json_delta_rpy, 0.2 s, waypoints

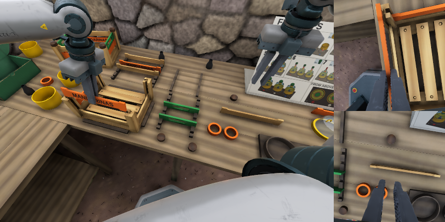R 377 -445 218, 0 0 -100, -57 -82 0, 18. L 527 120 162, -5 22 -97, 81 -56 -17, 7. Base. Head -18 54. Camera 124 -25 559, 55 -18 -81, -32 -95 0

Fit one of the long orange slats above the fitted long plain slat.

{"right": {"position": {"x": 0.0, "y": -0.1, "z": -0.1}, "rotation": {"roll": -0.3, "pitch": -0.5, "yaw": 0.0}}, "left": {"position": {"x": 0.1, "y": -0.7, "z": -5.8}, "rotation": {"roll": -0.2, "pitch": -0.2, "yaw": 0.1}, "grip": 0.00}, "base": {"forward": 0.2, "left": 0.6, "turn_left": 0.0}, "head": {"pan": 0.3, "tilt": -0.5}}
